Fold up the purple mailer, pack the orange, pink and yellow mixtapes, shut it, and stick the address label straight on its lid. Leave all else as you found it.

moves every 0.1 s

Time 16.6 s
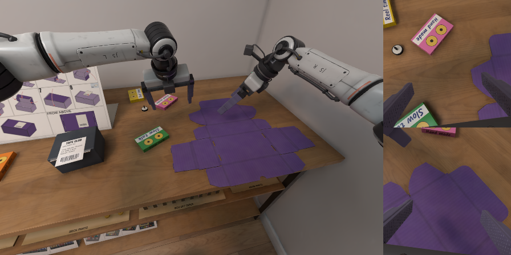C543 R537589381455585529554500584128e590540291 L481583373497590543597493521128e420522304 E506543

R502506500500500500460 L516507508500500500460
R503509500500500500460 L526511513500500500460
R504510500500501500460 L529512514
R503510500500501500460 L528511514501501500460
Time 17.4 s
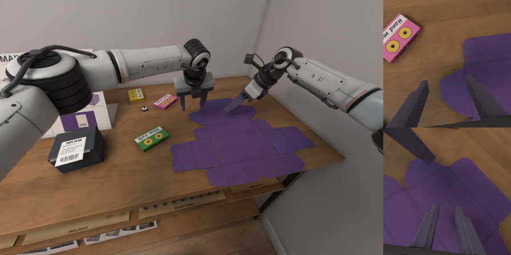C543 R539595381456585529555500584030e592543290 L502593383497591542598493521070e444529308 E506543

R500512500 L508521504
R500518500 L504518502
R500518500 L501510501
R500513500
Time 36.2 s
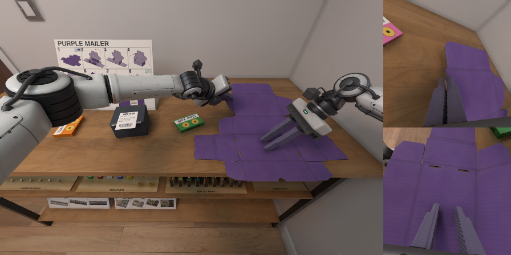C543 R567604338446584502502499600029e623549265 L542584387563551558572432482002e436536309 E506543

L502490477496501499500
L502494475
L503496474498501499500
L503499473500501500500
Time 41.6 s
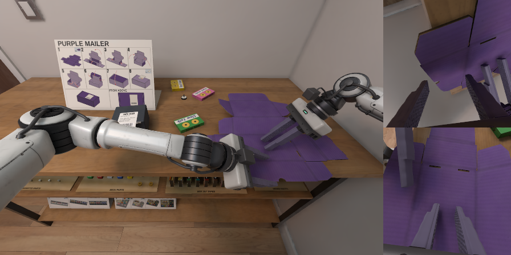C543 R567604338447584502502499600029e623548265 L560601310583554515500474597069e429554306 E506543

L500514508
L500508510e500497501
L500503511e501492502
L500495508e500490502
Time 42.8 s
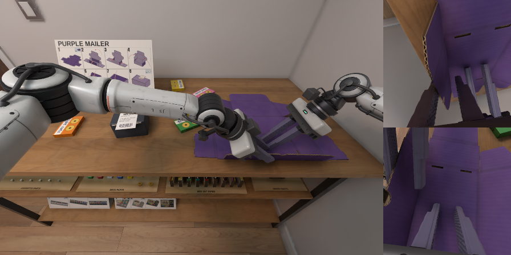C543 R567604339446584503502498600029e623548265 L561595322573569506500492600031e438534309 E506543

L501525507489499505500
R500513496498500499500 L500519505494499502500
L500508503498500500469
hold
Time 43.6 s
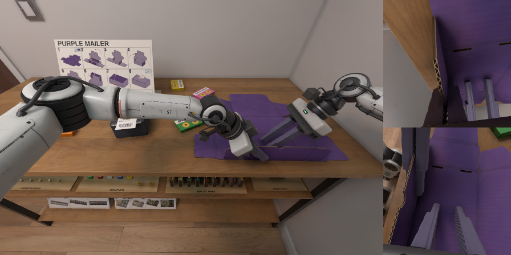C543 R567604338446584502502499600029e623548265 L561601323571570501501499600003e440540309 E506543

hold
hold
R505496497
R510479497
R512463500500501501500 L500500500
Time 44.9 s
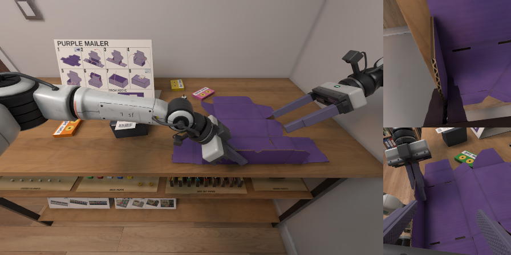C543 R570577340418557498522535591120e621546267 L540600318571570502498499600003e420537306 E506543

R498491504489506512500 L468501493e471497490
R498495502494504507500 L467501492e469500488
R499502503498502503500 L468502492
R501516510 L470502493499499500500
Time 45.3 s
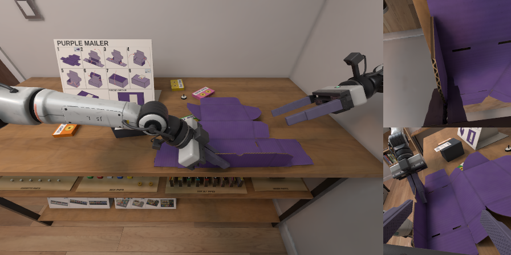C543 R569575342412547498523547585128e619548269 L526600315571570502498499600003e406536301 E506543

R502533518 L474503494
R499540516 L484503497
R496536508
R498522503
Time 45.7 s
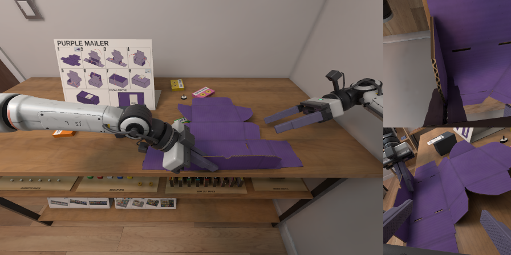C543 R569590347411546498522547585128e611553276 L519601314571570502497499600003e399536297 E506543

hold
hold
R500500500
R498501500 L500502500497500500500
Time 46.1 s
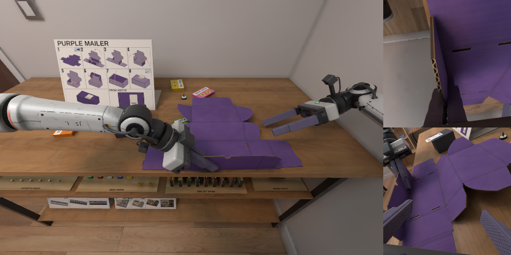C543 R569592348412547498523547585128e610553277 L519601314571570502497499600003e399536297 E506543

R488503500500500503500 L500503502488500500500
R476505500500500506500 L500505503480500500500
R468505500500499506500 L500506504479500500500
R466502499500500506500 L501506503483499500500
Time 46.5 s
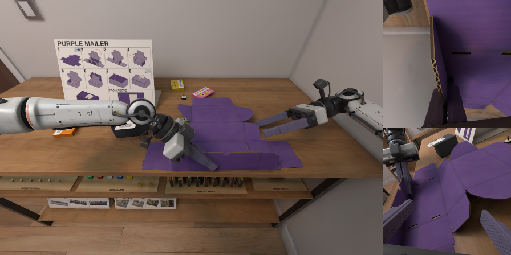C543 R560593348409541497519548586128e610557276 L519601314571569485498523597003e401542298 E506543

R466500497499500506500e503507494 L501506502491499500500
R469499494499500505500e505506492
R478498486499501501500
R487497478499501497500
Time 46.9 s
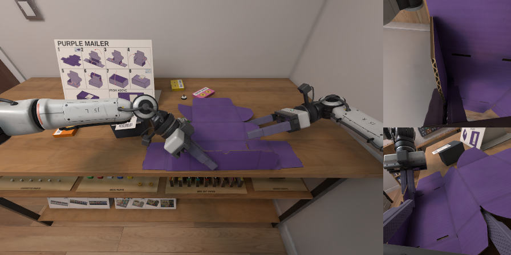C543 R547593344407536497517550585128e614560271 L519601315571567480498531595003e403544299 E506543

R491496475501499494500
R492498476504498493500
R495504478512494493500
R498511480520489493500
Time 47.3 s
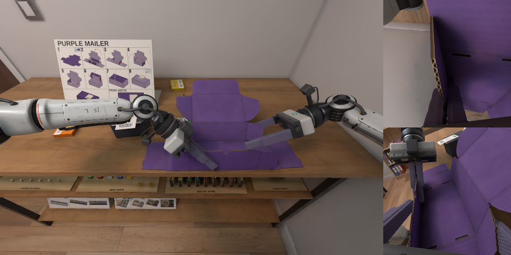C543 R544592335411546499520540589128e622558263 L519601315571567479498531595003e403544299 E506543

R499517484523485493500
R501519489522485493500 L501505502502498500500
R502520494519486494500 L501505501511498500500
R502519497515488495500 L501504499520498500500
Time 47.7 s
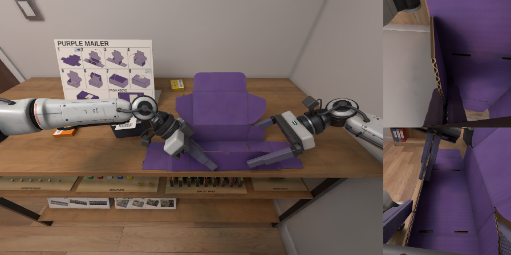C543 R544600330417555499504507600128e624559259 L519601314571569484498524597003e402543298 E506543

R501512499508493497500 L501503499521499500500
R501506500502497499496 L501503499516499501500e499480499
L501502500508500500500
R501502500500500500494
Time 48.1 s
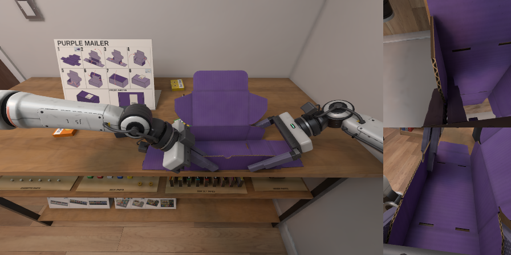C543 R544602329418557497497500600128e623559260 L519601314571571502497500600003e400535297 E506543

hold
hold
hold
hold
hold
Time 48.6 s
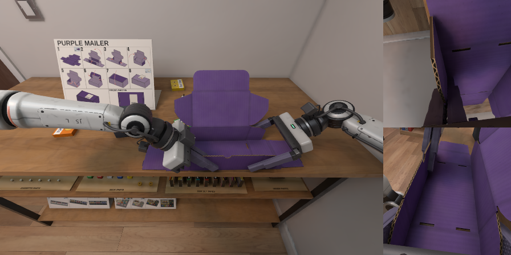C543 R545602329418557498497500600125e623559260 L519601314571571501498501600003e400535297 E506543

R500501501500500500508 L500500500
hold
hold
hold
L500500501500500500527
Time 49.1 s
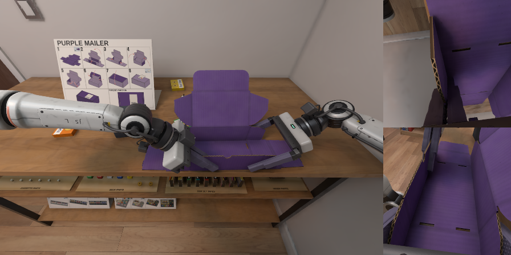C543 R544602329418557497497500600126e623559260 L519601313571571501497501600003e400535297 E506543

hold
hold
hold
hold
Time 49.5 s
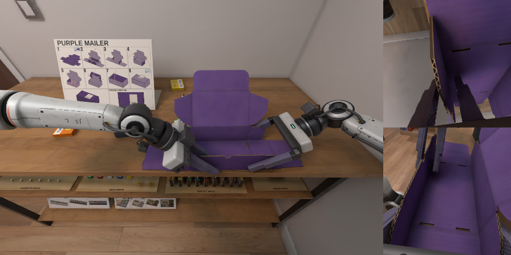C543 R544602329418557497497500600125e623559260 L519601314571571501497501600030e400535297 E506543

hold
L494495500500500500531
L478482499
L464470497
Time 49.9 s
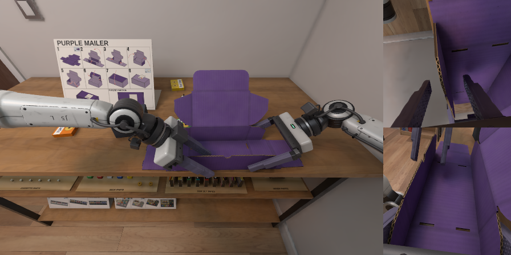C543 R544602329418557497497500600126e623559260 L512595313571570502497500600061e395534294 E506543

R500501501 L458464497
L458471500500499501540
L459489507500495501540
L461509515500491500540
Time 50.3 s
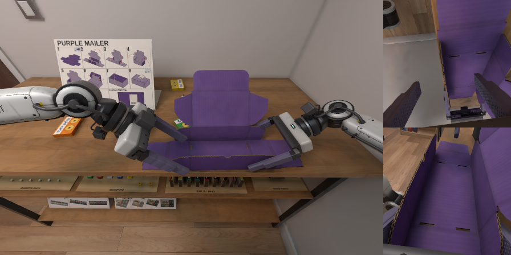C543 R544602329418557497497500600125e623559260 L494586315570571506491500600101e380532280 E506543

L465528521499488500527e482509477
L474536523499488501500
L487532522500489500500
L497523516500492500500
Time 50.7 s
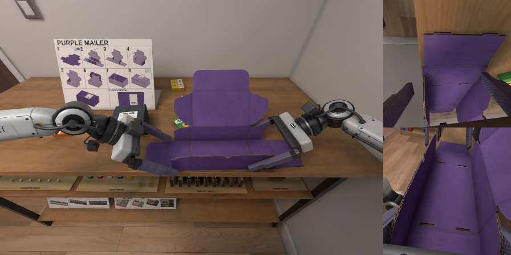C543 R545602329418557497497500600125e623559260 L485600324569570517475501597127e376536274 E506543

L500511508
L501502506
L503500510
L505500514500503501500
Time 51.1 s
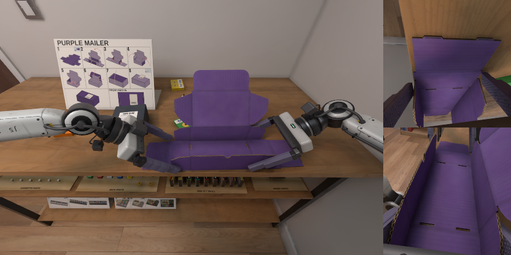C543 R545602329418557497497500600125e623559260 L486601328568571518474500597128e377537276 E506543

L508501511500510501500
L510501506500515500500
L511500502501515499500
L509499500501511499460
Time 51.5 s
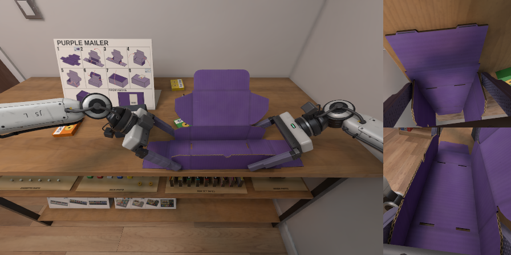C543 R545602330418557498498500600125e623559260 L490601330571571504495500600128e383540283 E506543

L507500496500505500460
L505500494500501500460
hold
L501500499500500500490
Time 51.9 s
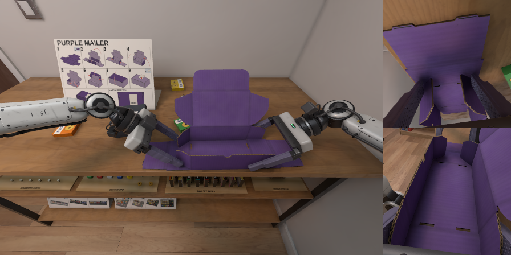C543 R545602330418557498497500600125e623559260 L492601328571571502497500600088e384540284 E506543

L500500500500500500490
L504500500500500500490
L515500500500500500490
L525500500e515496515
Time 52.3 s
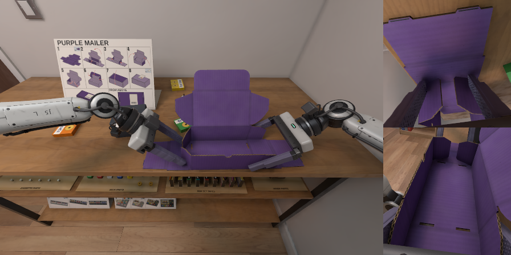C543 R545602330418558498497500600126e623559260 L496601328570571501497500600079e386540286 E506543

L528500501e518494517
L526499501
L524499501
L521500500500500499507
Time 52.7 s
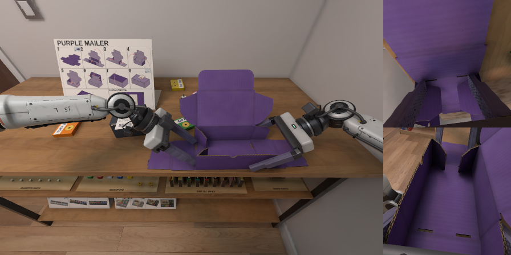C543 R546602330418558498497500600126e623559260 L504602329570571502497500600078e392538292 E506543

L513500499
L506500500
hold
hold
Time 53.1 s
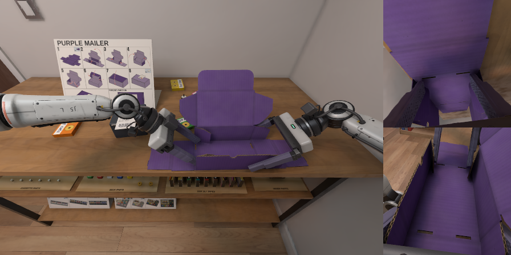C543 R545602329418558498497500600126e623559260 L507602329570571501497501600085e394538294 E506543

hold
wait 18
L481500499501500499494
L461499499502502500490
L457495499511511505460
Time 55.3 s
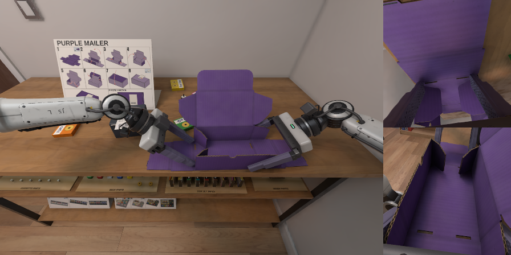C543 R545602329418558497497500600126e623559260 L499601328570571502498499600086e388539289 E506543

L466491499520522509460
L475489499525529512465
L481487500526533514500e503485502
L484487500525535514500e505483504
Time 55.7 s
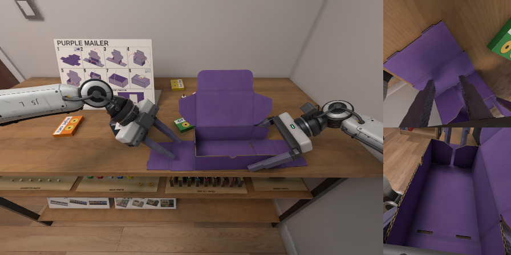C543 R545602329418558497497500600126e623559260 L487596328559581503539469586046e385535285 E506543

L484487500522536514500
L482489500520537515500
L480492500518537516500
L475499500515536518500
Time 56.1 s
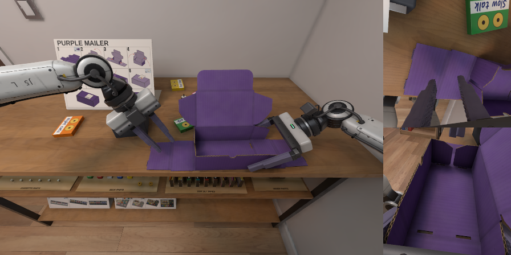C543 R544602329418558497497500600126e623559260 L479592328541591502584462539040e388530287 E506543

L470507499511533520500
L468518499505523520500e510491507
L471524499501511518500
L482516499500504511500
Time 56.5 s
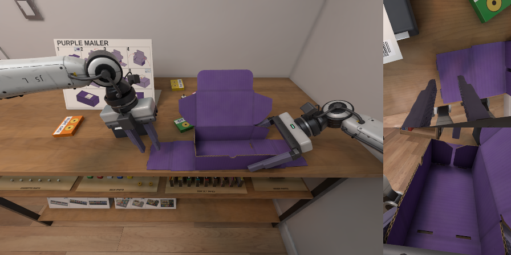C543 R544602329418558497497500600126e623559260 L466598328514599501599486504040e391527290 E506543

hold
hold
hold
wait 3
L500500499
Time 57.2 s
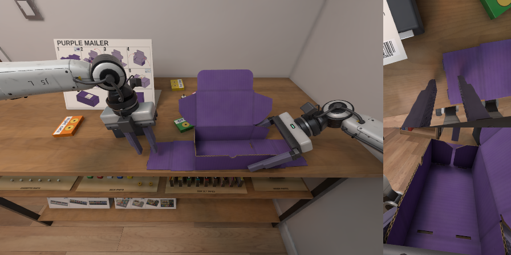C543 R544602329418558497497500600126e623559260 L464599327510599500599490503040e392527291 E506543

hold
hold
hold
L505506500
L509511500
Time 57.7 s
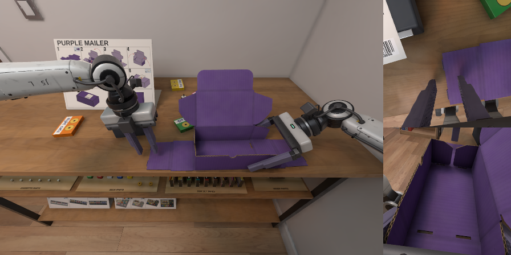C543 R545602329418558497497500600126e623559260 L465600327511599501599489503040e392527291 E506543

L510513500
L510511501
L509507501
L508503500
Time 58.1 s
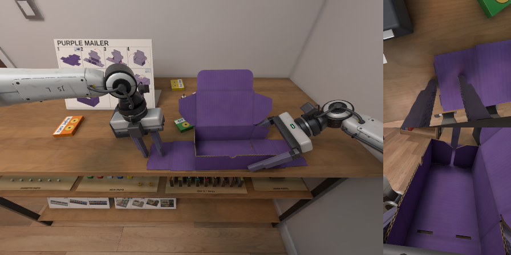C543 R545602329418558498497500600126e623559260 L469604328510600500599490503041e396528294 E506543

L510503500
L512503500
L510503500
L508502500
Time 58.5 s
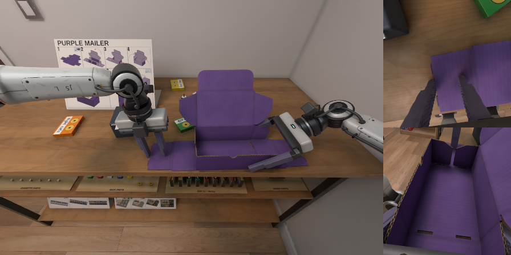C543 R545602330418558497497500600126e623559260 L471604328508600500600492503043e398528296 E506543

L507500500
L508496500
L509489500
L510482500
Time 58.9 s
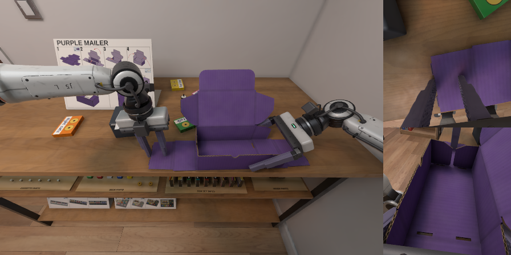C543 R545602329418558497497500600126e623559260 L472603328508600500600492503042e399527295 E506543

L514477500
L518476500
L523478500
L526481500
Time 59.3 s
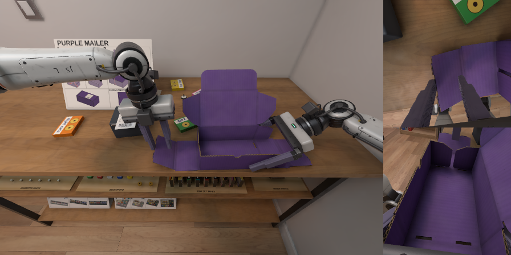C543 R545602330418558498497500600126e623559260 L478593328509600500600491503042e403523297 E506543

L519489500
L507498499
L489496499500500495500e479501489
L473492498500500491460e462504478
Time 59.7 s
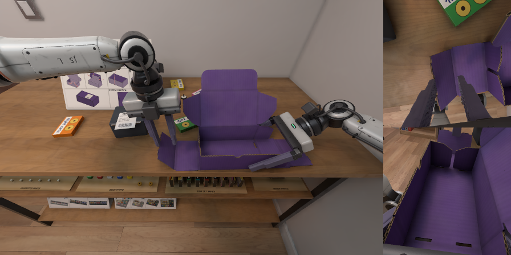C543 R545602329418557497497500600126e623559260 L480589328511599500599489503040e403522297 E506543

L465495498501498488500e451511469
L465504499501495485500e449520463
L465511499501493484500e453521458
L468515498501492483500
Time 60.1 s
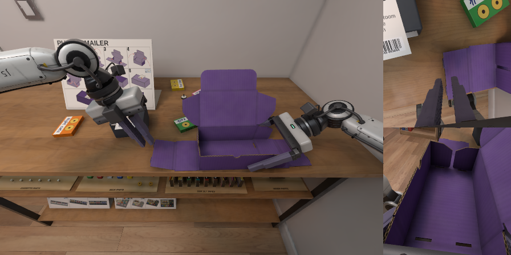C543 R544602329418557497497500600126e623559260 L464590327532595504594468509006e382528281 E506543

L480522498502491480500
L492528499504490477500
L498526500504491479500
L499519500503493483500
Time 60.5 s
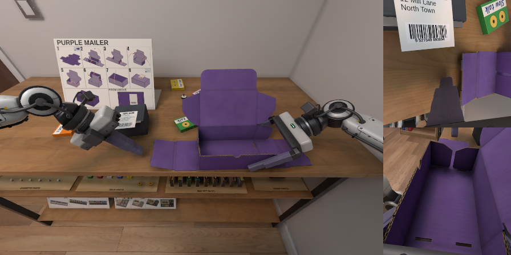C543 R545602329418557497497500600126e623559260 L459600327558580514578440519000e369538262 E506543

L499510500502496490500
hold
hold
L501500500
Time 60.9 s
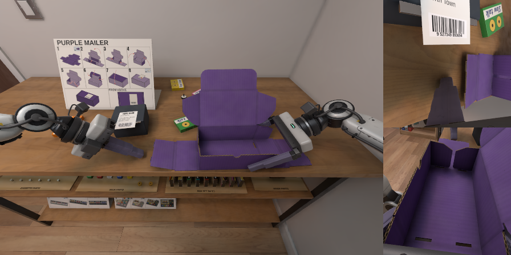C543 R544602329418557497497500600126e623559260 L459603327565574518571433520000e368540258 E506543

R500500500500500500492
hold
hold
R500500500500500500504
